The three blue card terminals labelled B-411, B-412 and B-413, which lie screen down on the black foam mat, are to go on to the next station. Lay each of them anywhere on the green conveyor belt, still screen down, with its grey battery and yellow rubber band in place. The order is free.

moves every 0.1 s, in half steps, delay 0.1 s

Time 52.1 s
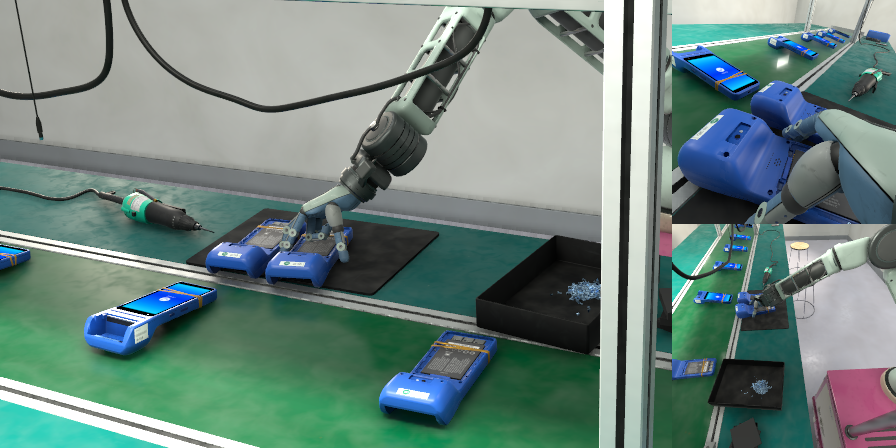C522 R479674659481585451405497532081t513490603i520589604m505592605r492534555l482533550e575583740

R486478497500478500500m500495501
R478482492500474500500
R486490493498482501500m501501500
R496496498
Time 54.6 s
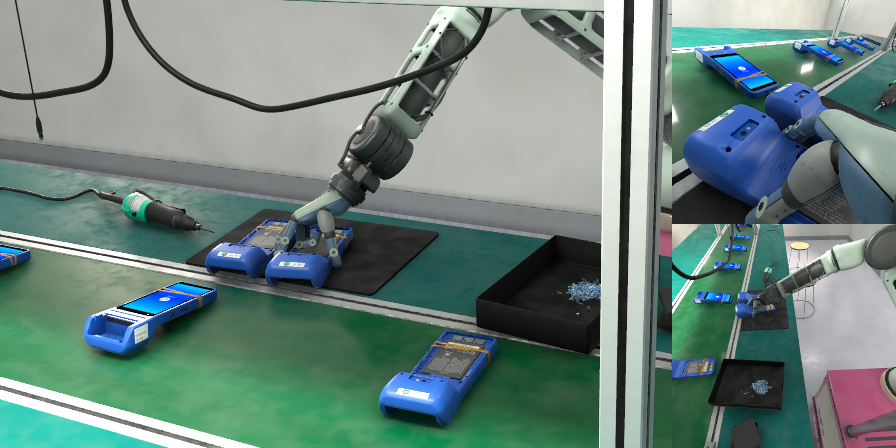C522 R476677657488585449402496517078t513495605i520587605m506585605r492534555l482533549e572587742

Rt500530501i499483503m499488500r500500497
Rt500539498i498477503m499482500l501500498
Rt500539498i499475503m499480500r500500498
Rt500538497i499474503r500500498l501500498
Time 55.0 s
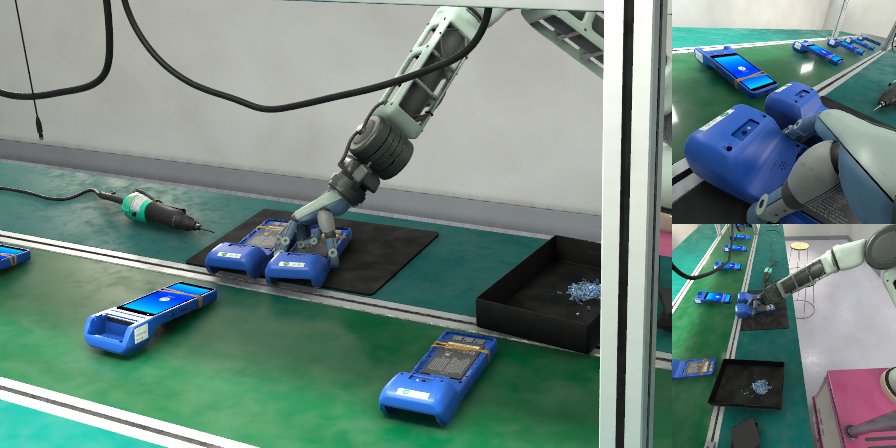C522 R476677657488585449402496517074t514500606i520587605m506585605r492534551l483533546e572587742

Rm499479500r500500498l500500498
Rm499479499r500500498
R503502501
Rr500501498l500501498
hold
R503500501
R502484499
R502464499i498473503r499501499l500501499
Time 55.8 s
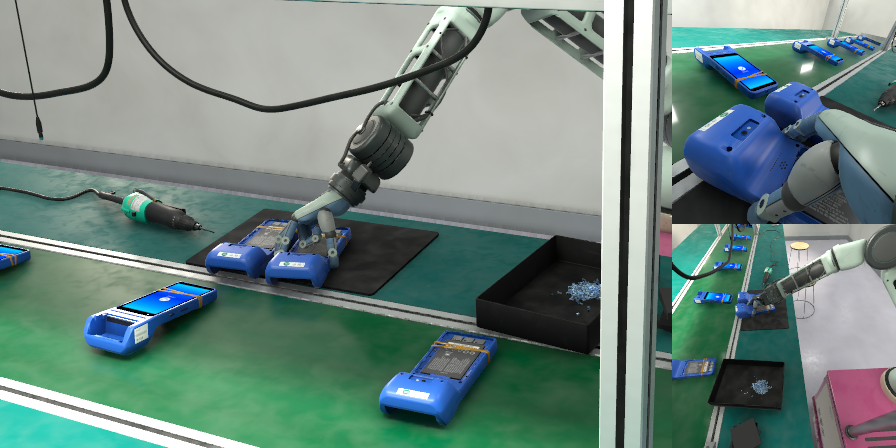C522 R476676657488585449402497517073t513500606i521587605m506585605r492535548l482534543e572586743

R501448502
R504444502
R503462501
hold
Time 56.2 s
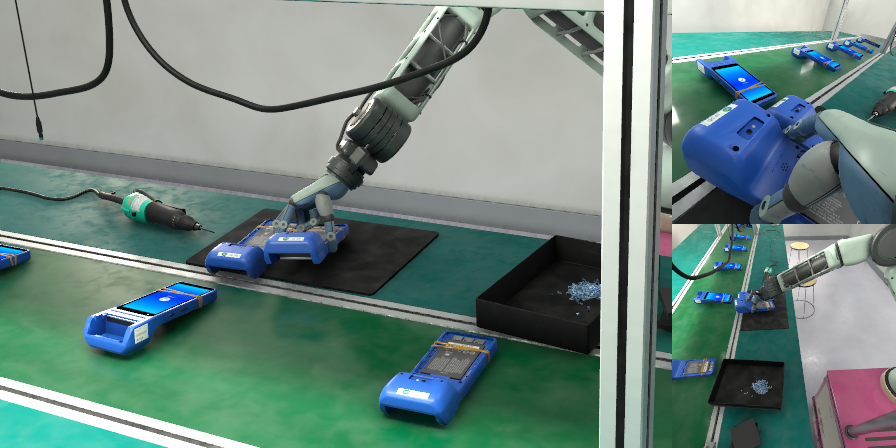C522 R476667657489585449401497517073t511500606i520586605m506585605r491535547l482535543e574584746

hold
Rt504538497m499480499r500501499
R503494498
R506494480503502501500
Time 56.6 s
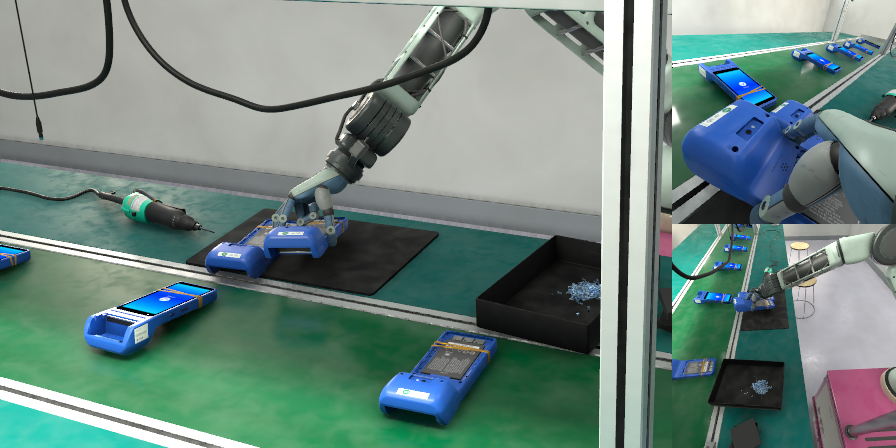C522 R476667657489585449401497517073t511500606i520586605m506585605r491536547l482535543e574584746

R510494456503504501500e494512473
R512496430500508500500e491520456
R513496413500510500500
R516494399500510500500
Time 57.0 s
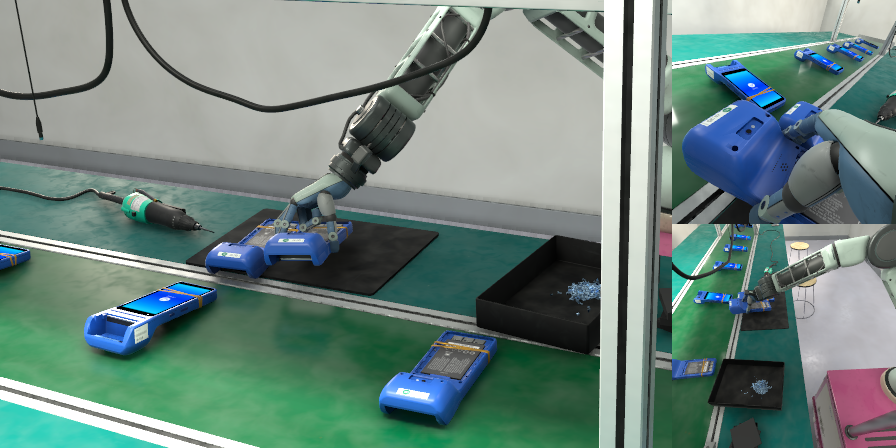C522 R477667646487585450402497521073t512500606i520586605m505584606r491536547l482535542e572587736

R514496396500512500500
R514496396501512502500
R516496395501510502500t504538497i498473502
R517498397501510502500
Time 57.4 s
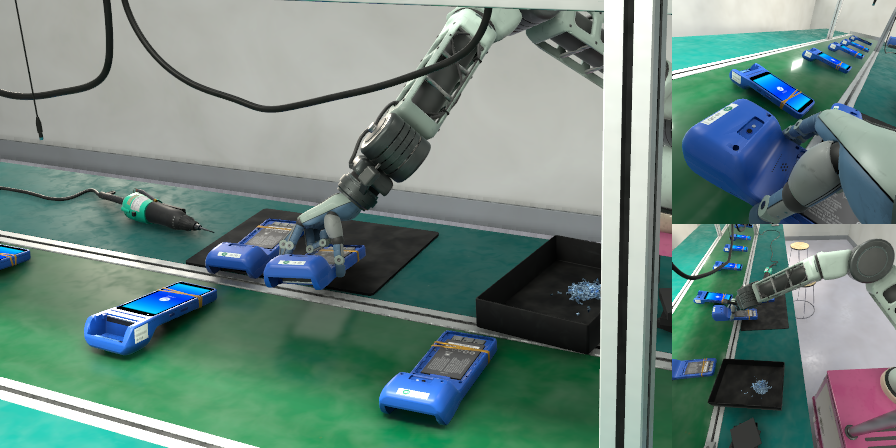C522 R480667623483586451404497529073t512500606i520586605m505584606r491536547l482535542e572596719

R516498399500510500500
R517498397500510500500e503566415
R515500398499510503500e508576412
R516504395499508503500
